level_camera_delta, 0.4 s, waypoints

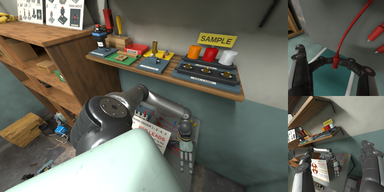R 417 235 -106, 3 7 100, 94 34 -5, 126, tips 0 -75 145, 23 74 147, 0 74 147, -23 74 147. L 271 744 203, 12 84 -53, 40 44 80, 8, tips 0 14 127, 23 -87 141, 0 -12 129, -23 -89 140. Base. Head 61 43. Camera 811, 0 68 73, 100 0 0

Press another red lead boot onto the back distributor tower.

R500500500500500500500t500500500 L506467543465464499492t500486491i500497498m500523484r500500500 B500500500 E499500
